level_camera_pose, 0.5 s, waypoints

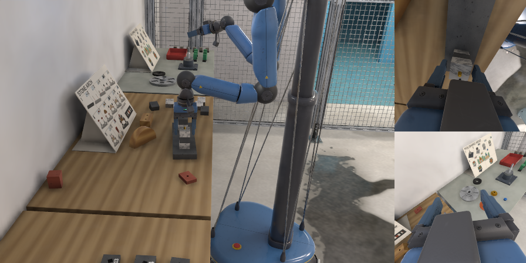R 6 429 2168, -72 37 59, 64 0 77, 94. L -32 697 1461, -1 100 0, 100 1 7, 62. Base. Camera 796, 1 43 90, 100 -3 0
R501607792428537559564500577094 L492674615499600500600501507062 B500500500

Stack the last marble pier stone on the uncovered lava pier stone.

R500617790431550552559497581065 L489662615493600502599506515062
